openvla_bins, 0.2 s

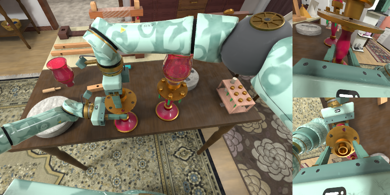R -96 -7 491, 0 60 80, -9 -79 60, 70. L -91 57 585, 99 3 11, 4 80 -60, 38. Base. Camera 600, 0 -60 -80

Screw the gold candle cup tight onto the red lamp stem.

128 129 128 128 77 59 163 128 128 128 128 128 128 65 128 128 128
